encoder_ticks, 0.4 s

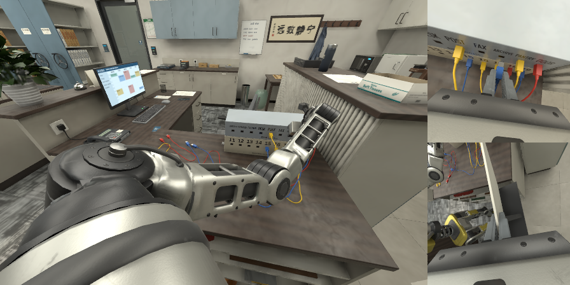R joints 131 65 -121 81 -42 88 -35, 452 -323 329, 4 58 -82, 77 -54 -35, 4. L joints 61 -9 16 51 -41 -81 36, 681 297 152, 42 42 -80, 71 -71 0, 14. Torso joints 461. Base. Head 55 35. Camera 91 72 502, 47 67 -57, 82 -57 0
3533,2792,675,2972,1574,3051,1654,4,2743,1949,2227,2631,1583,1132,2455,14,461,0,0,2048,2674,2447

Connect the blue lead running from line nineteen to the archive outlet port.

3533,2791,676,2968,1578,3055,1655,0,2742,1951,2228,2632,1583,1133,2455,0,462,0,0,2048,2674,2447
